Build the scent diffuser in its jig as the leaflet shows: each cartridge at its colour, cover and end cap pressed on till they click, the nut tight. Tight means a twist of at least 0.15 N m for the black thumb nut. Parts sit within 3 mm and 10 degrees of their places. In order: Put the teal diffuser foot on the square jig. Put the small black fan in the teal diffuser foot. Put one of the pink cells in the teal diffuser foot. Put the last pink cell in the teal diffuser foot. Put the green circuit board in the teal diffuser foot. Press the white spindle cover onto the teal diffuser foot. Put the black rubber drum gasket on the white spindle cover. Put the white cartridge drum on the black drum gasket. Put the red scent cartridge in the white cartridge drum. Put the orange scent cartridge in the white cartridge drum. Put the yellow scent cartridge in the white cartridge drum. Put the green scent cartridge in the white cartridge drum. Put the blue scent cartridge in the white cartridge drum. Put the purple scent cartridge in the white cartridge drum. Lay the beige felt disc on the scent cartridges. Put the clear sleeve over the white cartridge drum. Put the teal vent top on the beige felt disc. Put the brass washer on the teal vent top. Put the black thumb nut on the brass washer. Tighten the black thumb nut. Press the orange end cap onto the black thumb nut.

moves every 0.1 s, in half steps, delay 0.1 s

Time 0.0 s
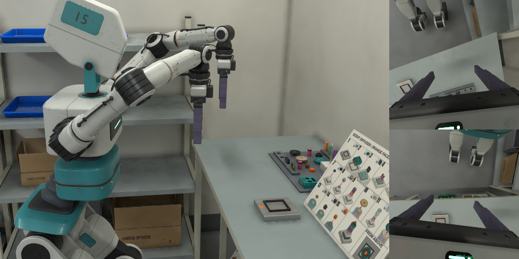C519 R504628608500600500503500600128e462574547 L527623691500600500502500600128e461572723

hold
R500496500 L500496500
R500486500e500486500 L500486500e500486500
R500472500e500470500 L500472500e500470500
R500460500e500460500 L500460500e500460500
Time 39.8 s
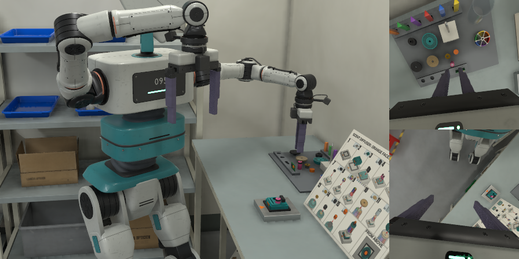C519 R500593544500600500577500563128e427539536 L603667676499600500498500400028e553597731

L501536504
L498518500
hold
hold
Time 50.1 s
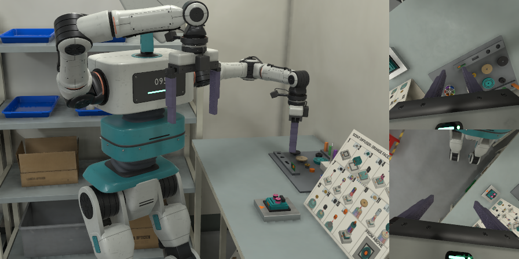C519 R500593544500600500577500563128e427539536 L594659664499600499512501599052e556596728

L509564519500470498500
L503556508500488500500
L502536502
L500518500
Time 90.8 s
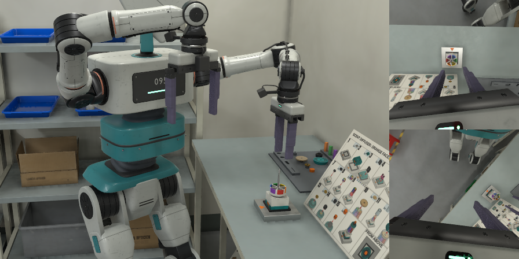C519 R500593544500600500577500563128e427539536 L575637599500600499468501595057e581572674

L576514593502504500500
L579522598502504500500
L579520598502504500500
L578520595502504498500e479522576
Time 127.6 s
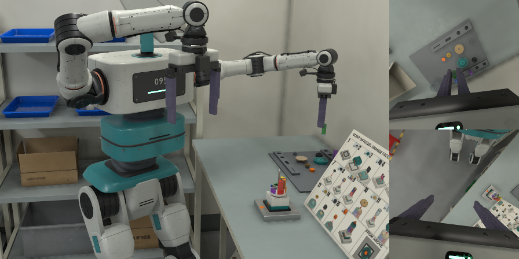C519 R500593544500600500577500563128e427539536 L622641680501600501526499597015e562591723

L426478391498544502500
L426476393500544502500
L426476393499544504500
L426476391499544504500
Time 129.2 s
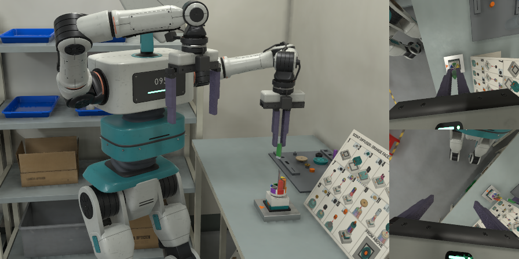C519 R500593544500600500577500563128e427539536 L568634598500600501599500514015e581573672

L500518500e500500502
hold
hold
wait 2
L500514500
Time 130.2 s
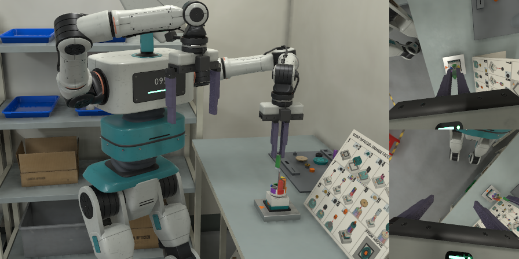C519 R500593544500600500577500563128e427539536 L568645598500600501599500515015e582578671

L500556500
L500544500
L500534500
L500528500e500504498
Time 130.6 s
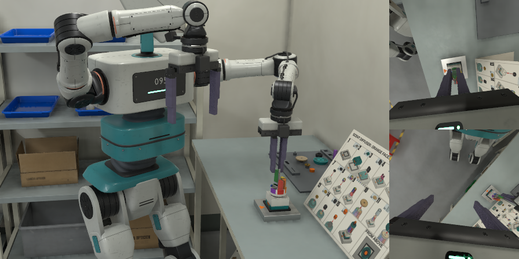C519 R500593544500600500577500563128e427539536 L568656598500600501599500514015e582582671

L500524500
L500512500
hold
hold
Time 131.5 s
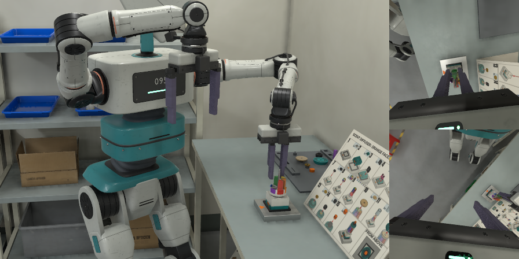C519 R500593544500600500577500563128e427539536 L568660598500600501599500514024e582582671

hold
hold
hold
L500486500
L500466500
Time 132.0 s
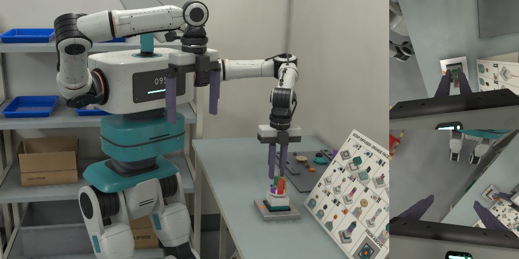C519 R500593544500600500577500563128e427539536 L568660598500600501599500515021e582582671

L502434500
L503412505500498500500
L516412514500490500500
L532430531500482500507e495478534
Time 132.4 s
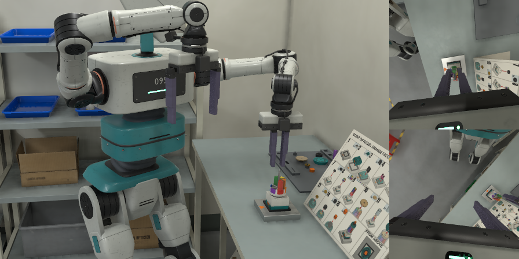C519 R500593544500600500577500563128e427539536 L569644599500600500599500516021e582577674

L553464552502470500500e495490554
L573496571502458500500
L584514580500452500500
L585520584500452500500
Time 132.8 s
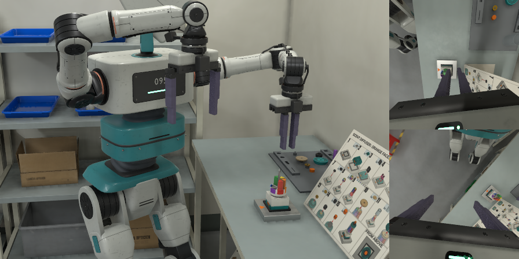C519 R500594544500600500577500563128e427539536 L579637609500600501593500537026e580576684

L585522584500452500500
L588522583500450500500
L588522583502450500500
L586522582502452498500
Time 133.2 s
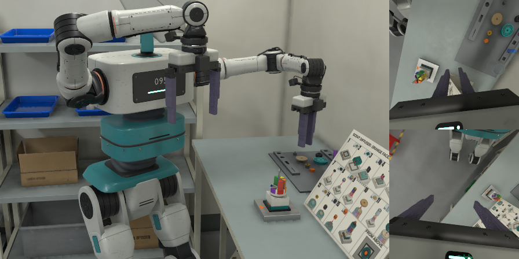C519 R500593544500600500577500563128e427539536 L601643631499600500569501572028e575583702

L586520582500452498500
L586520582500450498500
L588520583500450498500
L588522583500452498500
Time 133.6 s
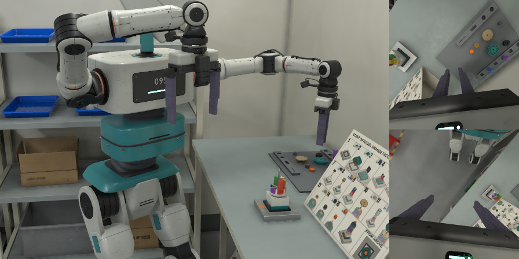C519 R500593544500600500577500563128e427539536 L620647650499600500537501593028e573586708

L588522581502452498500
L586522580502452498500e506494483
L579532573500456498500e511496475
L570546562501462496500e512500471
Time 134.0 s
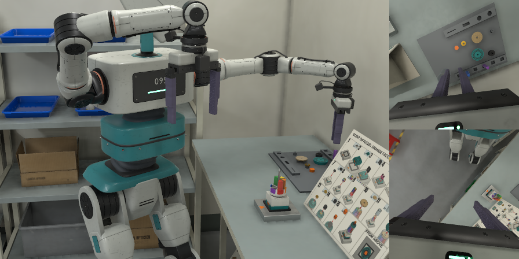C519 R500593544500600500577500563128e427539536 L638653668498600499501501600028e574585705

L549560541501474496500
L526566520500488498500
L509556507502496498500
L504536499
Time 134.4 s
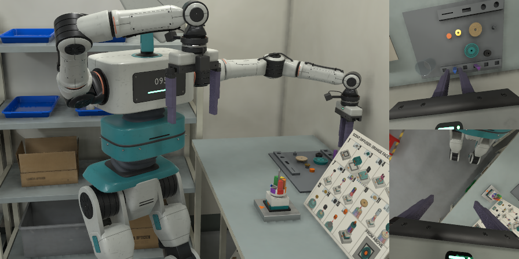C519 R500593544500600500577500563128e427539536 L646664676499600499484501599028e576587700

L500516498500500498500
L500504498
hold
hold
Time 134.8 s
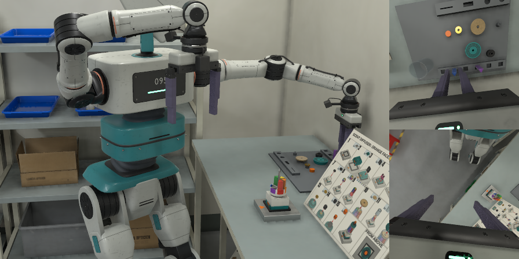C519 R500593544500600500577500563128e427539536 L647669676500600500484500599028e577588700

L500500500
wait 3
L500514500
L500526500
L498530498
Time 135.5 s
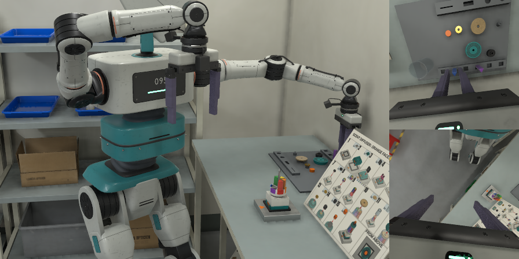C519 R500593544500600500577500563128e427539536 L647670676500600500484500599028e577589699

L500524498
L500514500
hold
hold
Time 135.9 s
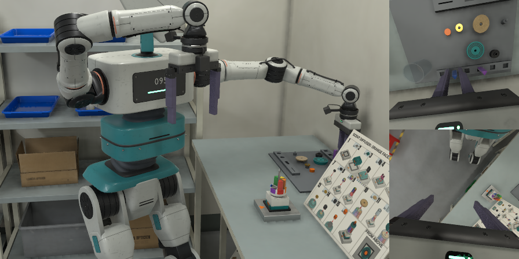C519 R500593544500600500577500563128e427539536 L647675676500600500484500599028e577590698

L500498500500500500479
hold
hold
hold
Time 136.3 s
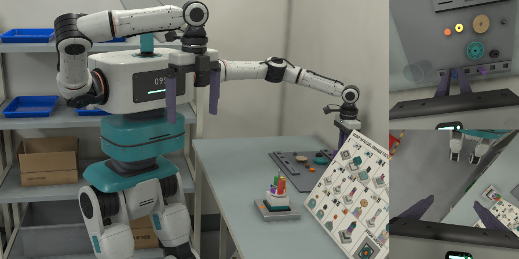C519 R500593544500600500577500563128e427539536 L647675676500600500484500599015e577590698

hold
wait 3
L500486500
L498466498
L491438491500502500500
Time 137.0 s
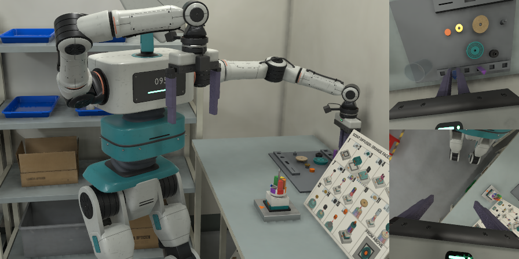C519 R500593544500600500577500563128e427539536 L647672676500600500484500599015e577589699

L480418481500504500500
L457420460500508500500
L434436440500512502500
L419452426500514502500
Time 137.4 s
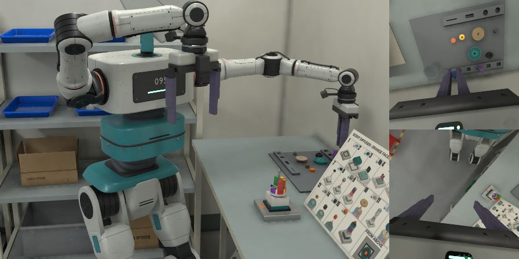C519 R500593544500600500577500563128e427539536 L640657669501600500489500599015e574587705

L414462420500514502500
L412464417499516504500
L412466419499516504500
Re502500500 L412466417499516504500e508484483
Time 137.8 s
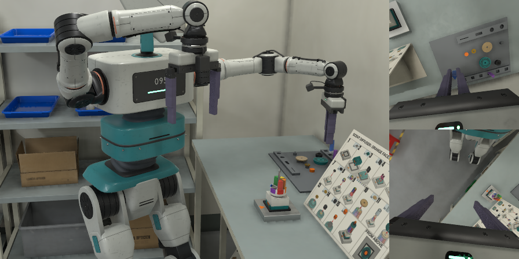C519 R500593544500600500577500563128e427539536 L620647650501600500501500600015e572586708

L412466417499516504500
L412464417500516502500
L412466419502516502500
L412464419499516504500
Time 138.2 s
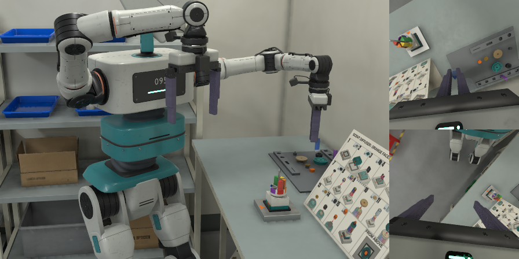C519 R500593544500600500577500563128e427539536 L603640634501600500512500599015e575583704

L412464417499516504500
L414466418500516502500e517468432
L414466418500516502500e512460427
L414464420500516502500
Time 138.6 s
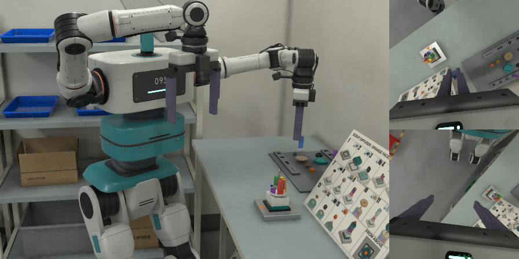C519 R500594544500600500578500563128e427539536 L582631613500600501526500597015e580575687

L416466422500516502500
L423480429498514502500
L434500438498512502500
L455530458
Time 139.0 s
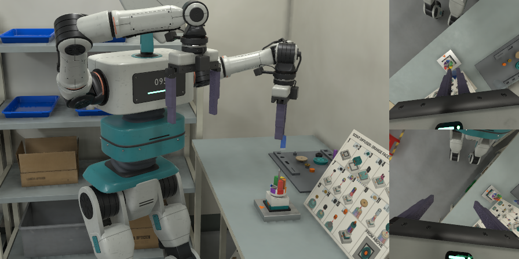C519 R500593544500600500577500563128e427539536 L565626597499600501536500593015e580570670

L477554477500504500500
L491552491
L498536498e502506500
L502518500
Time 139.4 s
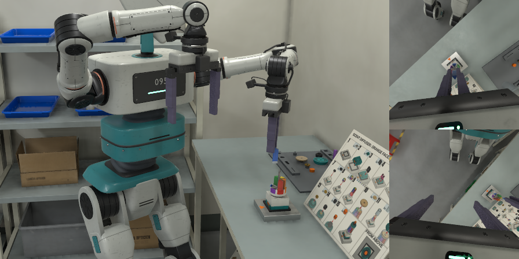C519 R500593544500600500577500563128e427539536 L562637594499600501538499593015e581572666

hold
hold
hold
hold
L500514502
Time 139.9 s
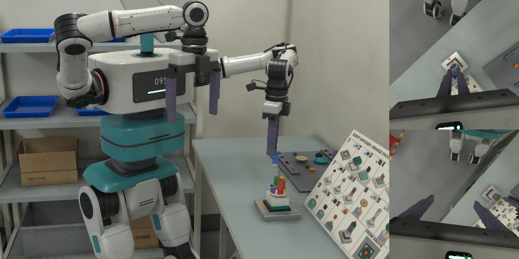C519 R500594544500600500577500563128e427539536 L562637594499600501538500593015e581572666

L500530502
L500546500500500502500
L498556500
L500558500
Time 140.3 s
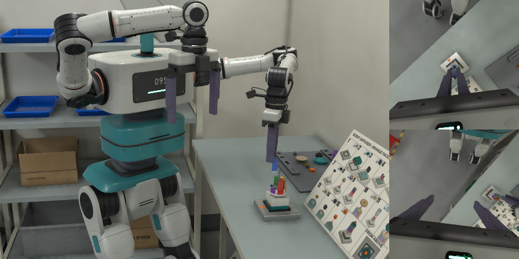C519 R500593544500600500577500563128e427539536 L562646594498600501538500593015e581576666

L500554500
L500546500
L500536500
L500526500
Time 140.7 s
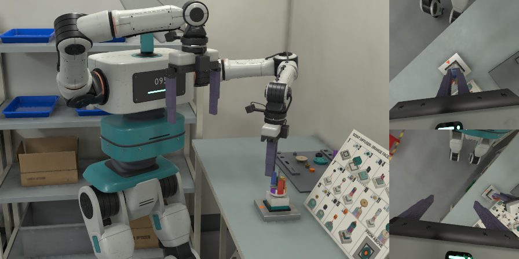C519 R500593544500600500577500563128e427539536 L562657594498600501538500593015e582581666

L500522500
L500514500
hold
hold
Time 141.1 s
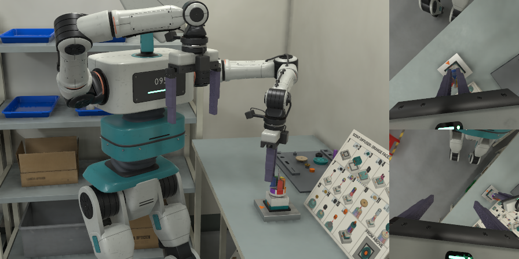C519 R500593544500600500577500563128e427539536 L562660594499600500538500593015e582582666

L500500500500500500510
L500500500500500500506
hold
hold
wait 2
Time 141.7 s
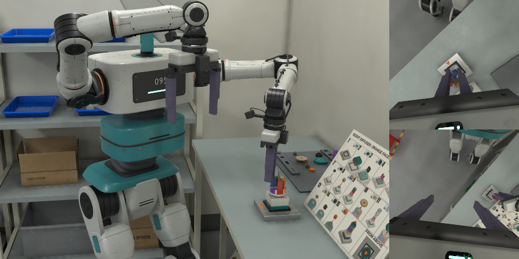C519 R500593544500600500577500563128e427539536 L562660594499600500538500593021e582582666

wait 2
L500484500
L500462500e498476502
L500430500
L503406505
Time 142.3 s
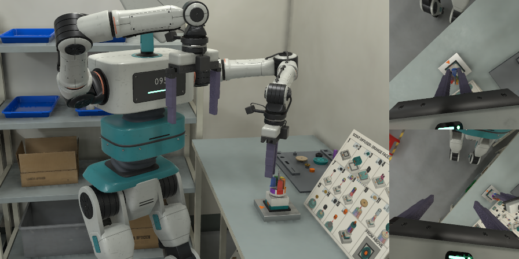C519 R500593544500600500577500563128e427539536 L562654594499600500538500593021e582580666

L517412521502496500500
L533434541502492500507
L553468568500490500500
L569498588500488500500
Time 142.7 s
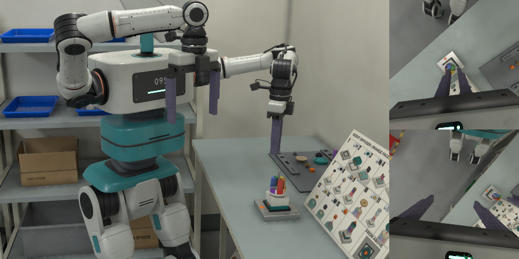C519 R500594544500600500577500563128e427539536 L569637603499600500533500594022e581575677

L577514597500486500500
L577520597502484500500
L577520597502484498500
L577518597502486498500
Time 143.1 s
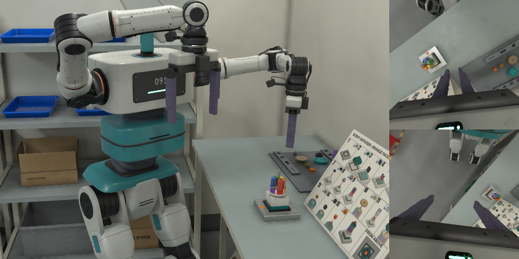C519 R500593544500600500577500563128e427539536 L584640622498600500523501597028e578580694

L579518600500486498500
L579520598500484498500
L577520597502484500500
L577518597502484500500
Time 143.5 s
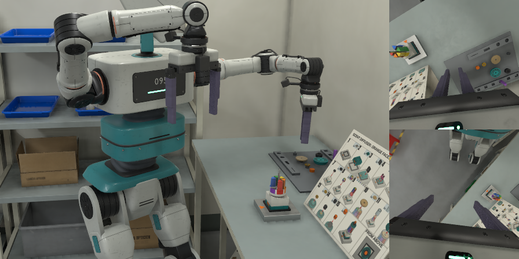C519 R500593544500600500577500563128e427539536 L601644644499600499512501599028e571586711

L579518598500484498500
L579518598501486496500
L577518597502486498500
L577518597502484498500
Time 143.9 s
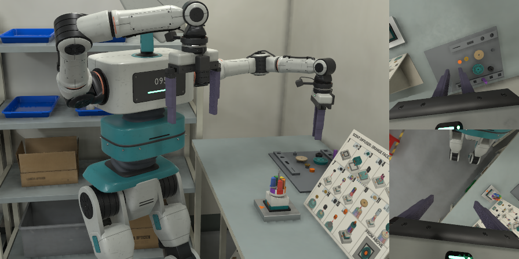C519 R500593544500600500577500563128e427539536 L618648667499600499500501600028e565588719

L580518596500484498500
L580520596500486498500
L575530589501486496500
L566542578503488496500
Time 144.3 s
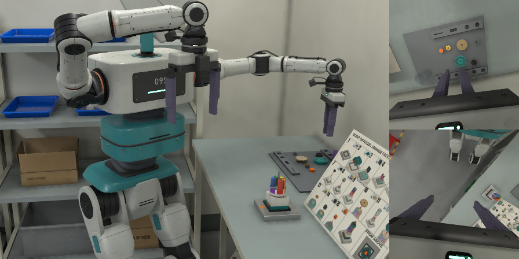C519 R500593544500600500577500563128e427539536 L634653689498600499489501599028e566588719

L547558553502492498500
L529568526502494498500
L513558508
L504538501
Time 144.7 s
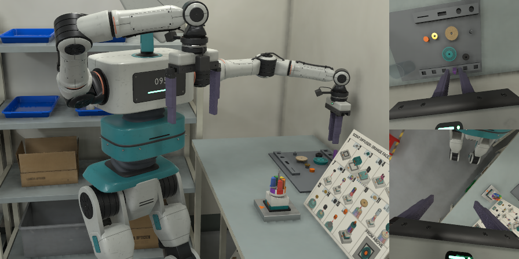C519 R500593544500600500577500563128e427539536 L643667699499600500483500598028e570589712

L500518498
L500506498
hold
hold
hold
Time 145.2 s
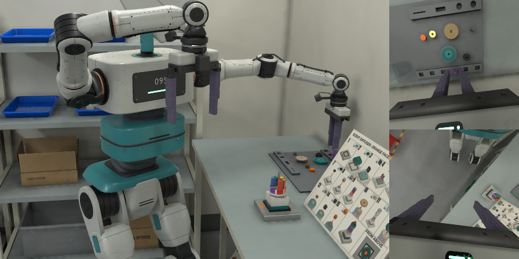C519 R500593544500600500577500563128e427539536 L643669699499600500483500598028e570589712

L502512500500502498500
L502526498498504498500
L502530498
L500524500
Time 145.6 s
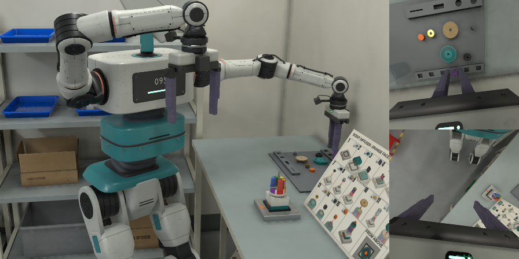C519 R500593544500600500577500563128e427539536 L643673699500600499484501599028e570590712

L500512500
L500504500
hold
L500500500500500500479
hold
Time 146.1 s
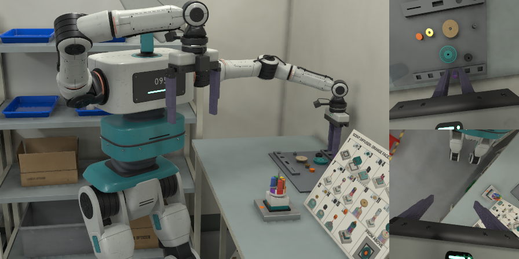C519 R500593544500600500577500563128e427539536 L643675699500600499484501599028e571590711

hold
hold
hold
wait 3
L500484500
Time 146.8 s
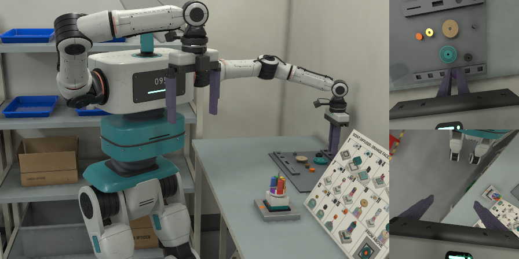C519 R500593544500600500577500563128e427539536 L643675699500600499484501599015e571590711

L498462498
L493434491
L483414477500498500500
L462422450502494502500
